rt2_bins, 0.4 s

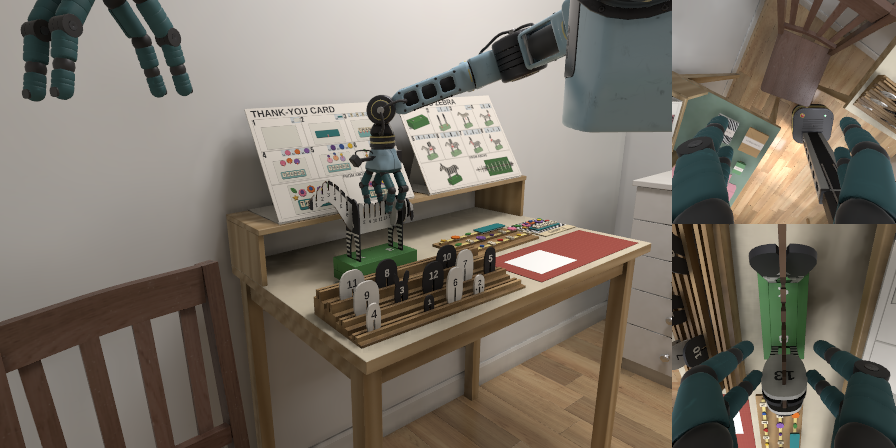R 516 -396 171, 0 0 -100, 87 -49 0, 61, tips 19 -39 131, 19 38 131, -19 32 131, -19 -32 132. L 497 319 447, 0 0 -100, 0 -100 0, 112, tips 19 66 131, 19 -66 131, -19 -66 131, -19 66 131. Base. Camera 107 634 427, 45 -85 -26, -89 -45 -4

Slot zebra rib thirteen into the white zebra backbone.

0 128 128 123 128 128 128 114 128 128 128 128 128 128 128 128 128 128 128 128 128 128 128 128 128 128 0 128 128 128 128 128 128 128 128 128 128 128 128 128 128 128
